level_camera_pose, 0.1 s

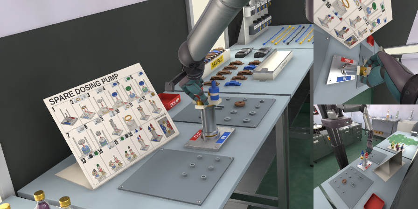R 87 408 1176, 43 87 25, -51 0 86, 17, tips 14 23 124, 16 67 125, 7 44 64, -10 41 57, -21 41 51. Base. Camera 1369, -4 32 95, 99 13 0
R522602544543587525449500586017t500500500i500500500m500500500r500500500l500500500 B500500500

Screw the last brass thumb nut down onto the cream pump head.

R522602544521586546409500542018t500499500i500501500r499500500l500499500
